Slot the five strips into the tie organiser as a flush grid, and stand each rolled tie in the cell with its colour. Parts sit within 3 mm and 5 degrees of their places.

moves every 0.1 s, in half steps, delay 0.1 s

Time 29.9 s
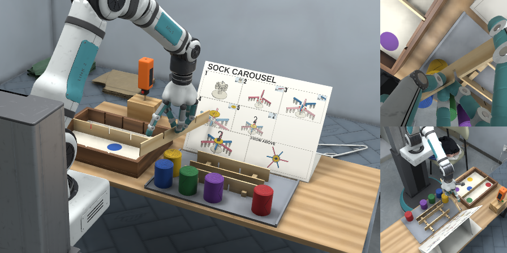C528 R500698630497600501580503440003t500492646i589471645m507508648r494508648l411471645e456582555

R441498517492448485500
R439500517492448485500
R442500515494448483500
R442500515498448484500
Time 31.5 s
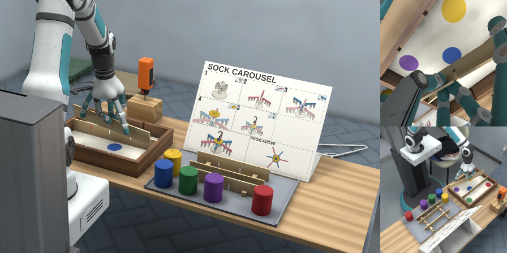C528 R449702645508599508555489583002t500492646i589471645m506508647r494508647l411471645e435579558

R477514507487478508500
R486512502491486507500
R494506499496494503500
hold
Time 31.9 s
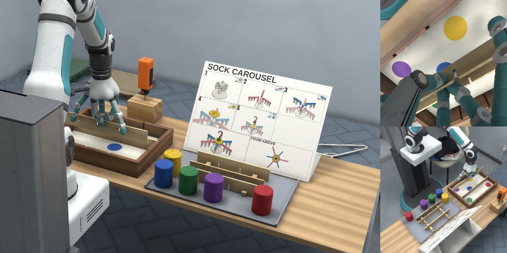C528 R444706647502600500541499591002t500492646i589471645m506508647r494508647l411471645e435583564

R502498498500500500500
hold
R500500496
R502506496500498498500
R502512498500496496500
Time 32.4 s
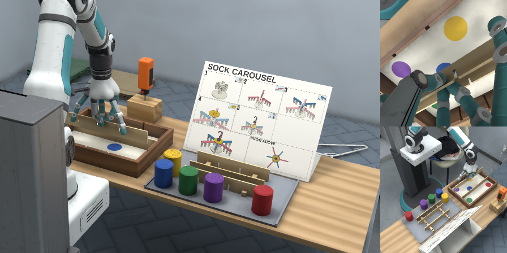C528 R444706647502600500541500591002t500492646i589471645m506508647r494508647l411471645e435583564

R502516498
R500514498
R500512498500500498500
R500510498499500496500
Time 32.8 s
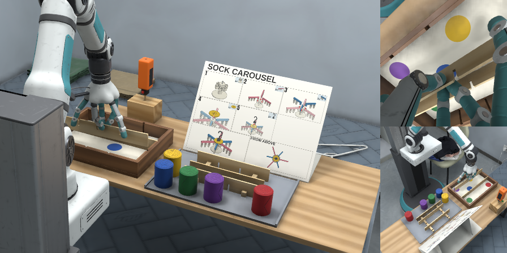C528 R444709647504600500540499592002t500492646i589471645m506508647r494508647l411471645e435584566

R500510498499500496500
R498508500
R496502500500500498500
R498500500
